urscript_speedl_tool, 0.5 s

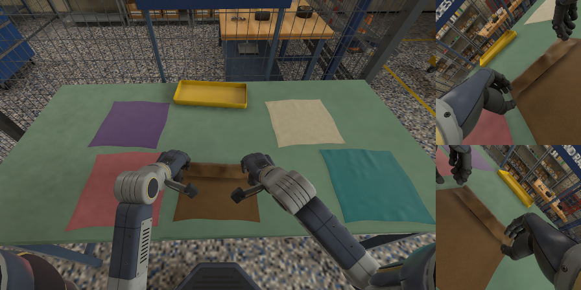R 97 552 303, -4 99 16, -25 -17 95, 23, tips 15 28 124, 21 66 125, 4 66 125, -13 66 122, -28 68 109. L -112 551 314, 5 98 17, -25 17 -95, 23, tips 15 -27 125, 22 -66 126, 4 -65 125, -12 -67 121, -28 -68 109. Base. Head 0 52. Camera 1453, 0 79 61, 100 0 0

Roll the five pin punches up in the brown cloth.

speedl(in_tool([-0.013, 0.022, 0.014, 0.14, 0.00, 0.00]), a=5) # right
rq_move(193) # right
set_thumb([0.000, 0.000, 0.000]) # right
set_index([0.000, 0.000, 0.000]) # right
set_middle([0.000, 0.000, 0.000]) # right
set_ring([0.000, 0.000, 0.000]) # right
set_little([0.000, 0.000, 0.000]) # right
speedl(in_tool([0.002, -0.025, 0.014, -0.14, 0.01, 0.02]), a=5) # left
rq_move(194) # left
set_thumb([0.000, 0.000, 0.000]) # left
set_index([0.000, 0.000, 0.000]) # left
set_middle([0.000, 0.000, 0.000]) # left
set_ring([0.000, 0.000, 0.000]) # left
set_little([0.000, 0.000, 0.000]) # left
set_base([0.000, 0.000, 0.000])
set_head([0.00, 0.00])
